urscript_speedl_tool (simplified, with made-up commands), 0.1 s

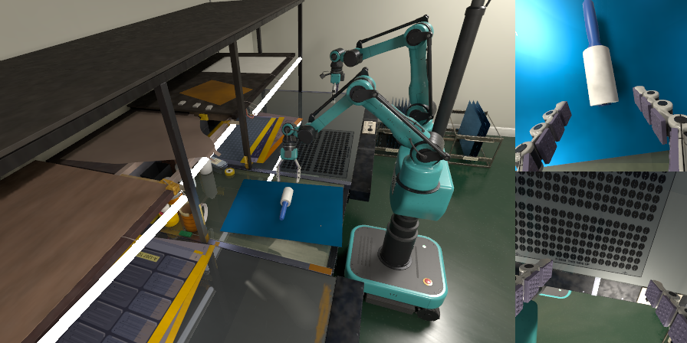R 406 703 1675, 0 100 0, 35 0 94, 116. L 76 914 1185, -10 88 -46, -98 0 22, 85. Camera 1013, -5 58 81, 100 9 0

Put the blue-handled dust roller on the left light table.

right: speedl(in_tool([-0.009, 0.000, -0.012, 0.00, 0.00, 0.00]), a=5)
right: rq_move(0)
left: speedl(in_tool([0.009, -0.002, -0.011, 0.00, 0.00, 0.00]), a=5)
left: rq_move(68)
